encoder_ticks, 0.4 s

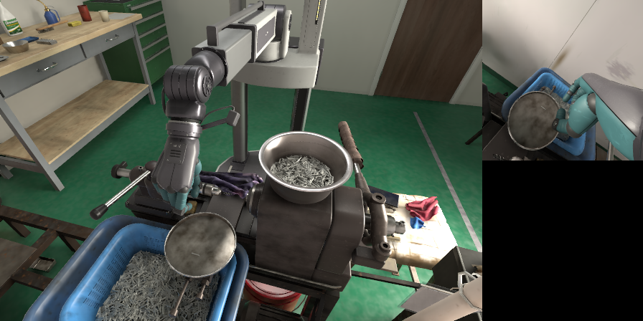R joints 1 93 186 4 -56 -3, 825 9 244, 0 4 -100, 100 2 0, 3, tips 17 33 104, 18 65 105, 7 36 87, -9 32 78, -18 33 71. Torso joints 662. Camera 1112 196 641, -73 -21 -66, -26 96 -1
2065,3105,186,2094,1409,2013,3,17,33,104,18,65,105,7,36,87,-9,32,78,-18,33,71,662

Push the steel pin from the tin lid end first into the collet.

2057,3029,216,2092,1490,2018,1,17,32,104,19,59,103,7,36,87,-9,32,77,-17,33,71,662
